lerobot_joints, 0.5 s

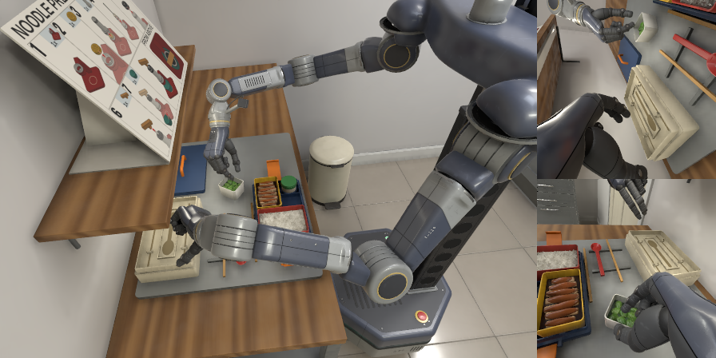R joints 29 68 -70 55 102 -73 -30, 571 -86 881, -35 26 -90, 59 81 0, 9, tips 15 30 124, 15 64 126, 6 43 74, -10 40 66, -22 39 60. L joints 26 54 -27 67 61 -75 -99, 681 194 949, 68 1 -73, -2 100 0, 74, tips 15 -2 125, 24 -91 126, 6 -91 125, -10 -40 66, -21 -39 59. Torso joints 536. Base. Camera 502 597 1534, -3 -70 -72, -99 10 -5
{"right_j1.pos": 29.4, "right_j2.pos": 68.3, "right_j3.pos": -70.2, "right_j4.pos": 54.6, "right_j5.pos": 101.6, "right_j6.pos": -73.5, "right_j7.pos": -29.8, "right_grip.pos": 9, "right_thumb_x.pos": 15.1, "right_thumb_y.pos": 30.0, "right_thumb_z.pos": 124.3, "right_index_x.pos": 15.5, "right_index_y.pos": 63.9, "right_index_z.pos": 125.7, "right_middle_x.pos": 6.4, "right_middle_y.pos": 43.4, "right_middle_z.pos": 74.3, "right_ring_x.pos": -9.7, "right_ring_y.pos": 40.3, "right_ring_z.pos": 65.8, "right_little_x.pos": -21.5, "right_little_y.pos": 38.9, "right_little_z.pos": 59.6, "left_j1.pos": 26.1, "left_j2.pos": 53.8, "left_j3.pos": -27.0, "left_j4.pos": 67.4, "left_j5.pos": 60.7, "left_j6.pos": -74.7, "left_j7.pos": -98.6, "left_grip.pos": 77, "left_thumb_x.pos": 14.9, "left_thumb_y.pos": -2.2, "left_thumb_z.pos": 124.5, "left_index_x.pos": 24.0, "left_index_y.pos": -90.9, "left_index_z.pos": 125.6, "left_middle_x.pos": 6.4, "left_middle_y.pos": -91.3, "left_middle_z.pos": 125.4, "left_ring_x.pos": -10.0, "left_ring_y.pos": -40.4, "left_ring_z.pos": 66.2, "left_little_x.pos": -21.0, "left_little_y.pos": -39.4, "left_little_z.pos": 59.4, "t1.pos": 536.3, "forward.pos": 0.0, "left.pos": 0.0, "turn_left.pos": 0.0}

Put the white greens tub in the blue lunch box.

{"right_j1.pos": 29.4, "right_j2.pos": 68.3, "right_j3.pos": -70.2, "right_j4.pos": 54.6, "right_j5.pos": 101.6, "right_j6.pos": -73.5, "right_j7.pos": -29.8, "right_grip.pos": 9, "right_thumb_x.pos": 15.2, "right_thumb_y.pos": 30.1, "right_thumb_z.pos": 124.3, "right_index_x.pos": 15.2, "right_index_y.pos": 63.8, "right_index_z.pos": 124.9, "right_middle_x.pos": 6.4, "right_middle_y.pos": 43.4, "right_middle_z.pos": 73.9, "right_ring_x.pos": -9.7, "right_ring_y.pos": 40.3, "right_ring_z.pos": 65.9, "right_little_x.pos": -21.4, "right_little_y.pos": 38.9, "right_little_z.pos": 59.7, "left_j1.pos": 26.7, "left_j2.pos": 53.7, "left_j3.pos": -26.5, "left_j4.pos": 66.6, "left_j5.pos": 61.8, "left_j6.pos": -74.4, "left_j7.pos": -102.0, "left_grip.pos": 77, "left_thumb_x.pos": 14.9, "left_thumb_y.pos": -2.3, "left_thumb_z.pos": 124.6, "left_index_x.pos": 23.9, "left_index_y.pos": -90.9, "left_index_z.pos": 125.6, "left_middle_x.pos": 6.4, "left_middle_y.pos": -91.4, "left_middle_z.pos": 125.4, "left_ring_x.pos": -10.0, "left_ring_y.pos": -40.2, "left_ring_z.pos": 65.7, "left_little_x.pos": -20.6, "left_little_y.pos": -39.4, "left_little_z.pos": 59.5, "t1.pos": 536.2, "forward.pos": 0.0, "left.pos": 0.0, "turn_left.pos": 0.0}
